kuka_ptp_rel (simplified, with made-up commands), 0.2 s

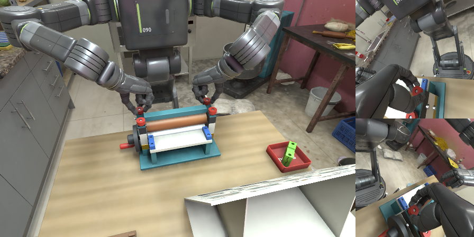R joints 94 36 -97 79 131 -78 -81, 459 -126 1058, -1 1 -100, -48 88 1, 13, tips 9 33 123, 25 59 125, 2 63 125, -10 43 56, -22 41 51. L joints 92 24 -93 67 129 -94 -99, 465 97 1057, 0 0 -100, 79 62 0, 14, tips 24 -33 123, 23 -64 125, 6 -60 124, -10 -43 56, -22 -42 51. Torso joints 375. Base. Camera 966 -113 1429, -75 17 -64, 23 97 -1

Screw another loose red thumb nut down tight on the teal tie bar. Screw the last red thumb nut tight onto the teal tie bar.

R: PTP_REL {A1 0.51, A2 2.20, A3 -0.24, A4 3.23, A5 -1.41, A6 4.50, A7 5.78}
R: GRIP(0.5)
L: PTP_REL {A1 0.01, A2 0.01, A3 0.00, A4 0.05, A5 0.00, A6 0.02, A7 0.04}
L: GRIP(0.6)
